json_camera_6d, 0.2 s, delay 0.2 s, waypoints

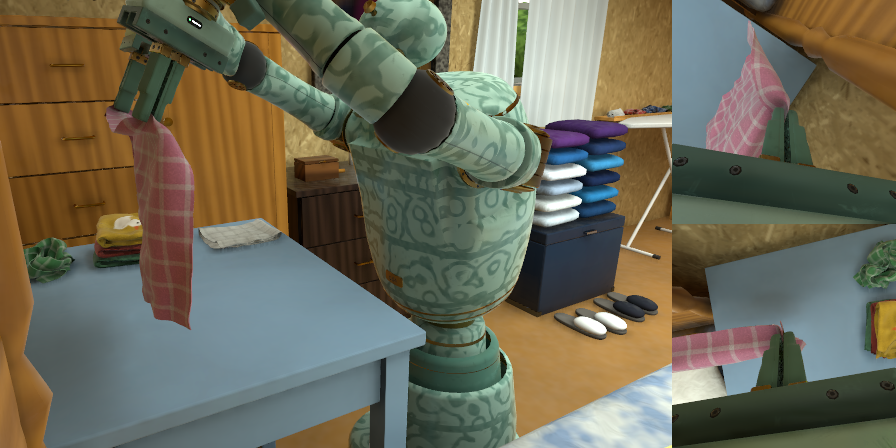R -311 -177 729, -37 93 5, -51 -25 82, 2. L -208 -124 552, -38 93 4, -60 -21 -77, 3. Base. Camera 1204, -1 -95 -30
{"right": {"position": [-0.311, -0.177, 0.729], "rotation": [-0.774, -0.281, -0.567, -0.510, -0.253, 0.822], "gripper": 0.002}, "left": {"position": [-0.208, -0.124, 0.552], "rotation": [0.707, 0.316, -0.632, -0.599, -0.207, -0.774], "gripper": 0.003}, "base": [0.000, 0.000, 0.000]}

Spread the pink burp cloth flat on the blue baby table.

{"right": {"position": [-0.270, -0.186, 0.756], "rotation": [-0.768, -0.294, -0.570, -0.512, -0.255, 0.820], "gripper": 0.002}, "left": {"position": [-0.166, -0.132, 0.578], "rotation": [0.734, 0.309, -0.605, -0.591, -0.149, -0.793], "gripper": 0.005}, "base": [0.000, 0.000, 0.000]}
